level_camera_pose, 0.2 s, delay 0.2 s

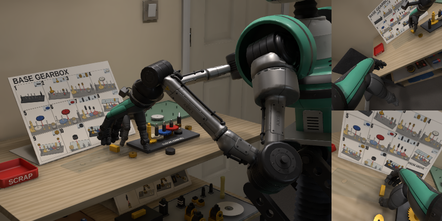R -168 533 1485, -24 95 -21, -66 -1 75, 49, tips 15 15 124, 21 79 125, 4 79 125, -12 79 121, -28 81 109. L -95 406 1099, 0 100 0, 80 0 -59, 96, tips 15 12 123, 21 -106 124, 4 -106 125, -13 -107 122, -28 -104 102. Base. Camera 580, 0 28 96, 100 0 0
R458633621476595479434499575049t500500500i500500500m500500500r500500500l500500500 L476601525500600500580500441096t500500500i500500500m500500500r500500500l500500500 B500500500

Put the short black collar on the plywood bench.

R458633621476595479434499575070t500473499i494526498m502465451r502460450l507456461
